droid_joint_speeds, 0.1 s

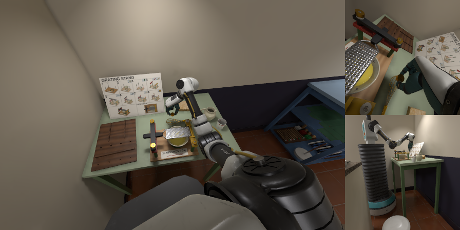R joints 31 18 91 52 -105 -52, 509 -252 995, -4 -2 -100, 39 92 -4, 11, tips 15 28 124, 15 63 126, 7 45 62, -10 43 56, -22 41 51. Torso joints 448. Base. Head -26 49. Camera 62 -38 1548, 59 -28 -75, -43 -90 0

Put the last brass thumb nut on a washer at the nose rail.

[-0.38, 0.79, 0.47, 0.90, 0.17, 0.11, 1.00, 0.000, 0.000, 0.000, 0.000, 0.000, 0.000, 0.000, 0.000, 0.000, 0.000, 0.000, 0.000, 0.000, 0.000, 0.000, 0.000, 0.000, 0.000, 0.00, 0.00, 0.00]
